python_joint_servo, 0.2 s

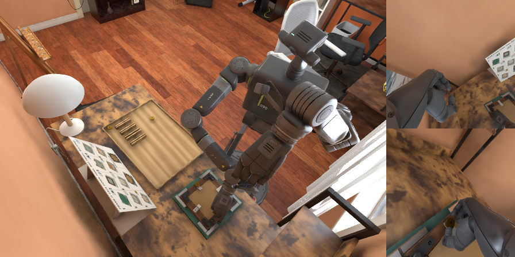R joints 66 13 -92 87 29 -69 75, 500 40 52, 0 0 -100, 98 18 0, 17, tips 17 25 106, 17 70 107, 7 44 74, -10 41 64, -22 39 58. L joints 121 -1 -56 33 65 -98 18, 581 37 620, 0 0 -100, -97 25 0, 6, tips 17 -32 106, 18 -62 108, 6 -43 74, -10 -41 66, -22 -39 59. Torso joints 320. Base. Camera 893 35 1145, -53 -27 -81, -56 82 8
right.servo_j([1.149, 0.234, -1.599, 1.522, 0.514, -1.197, 1.311])
right.gripper.move(0.017)
right.move_thumb(0.017, 0.025, 0.106)
right.move_index(0.017, 0.070, 0.107)
right.move_middle(0.007, 0.044, 0.074)
right.move_ring(-0.010, 0.041, 0.064)
right.move_little(-0.022, 0.039, 0.058)
left.servo_j([2.117, -0.014, -0.973, 0.575, 1.129, -1.715, 0.313])
left.gripper.move(0.006)
left.move_thumb(0.017, -0.032, 0.106)
left.move_index(0.018, -0.062, 0.108)
left.move_middle(0.006, -0.043, 0.074)
left.move_ring(-0.010, -0.041, 0.066)
left.move_little(-0.022, -0.039, 0.059)
torso.move(0.320)
base.move(0.000, 0.000, 0.000)

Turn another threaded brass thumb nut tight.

right.servo_j([1.168, 0.280, -1.615, 1.535, 0.573, -1.059, 1.151])
right.move_ring(-0.010, 0.041, 0.066)
right.move_little(-0.022, 0.039, 0.060)
left.servo_j([2.115, -0.013, -0.973, 0.580, 1.130, -1.715, 0.314])
left.move_thumb(0.017, -0.032, 0.107)
left.move_index(0.017, -0.062, 0.108)
left.move_little(-0.021, -0.039, 0.059)
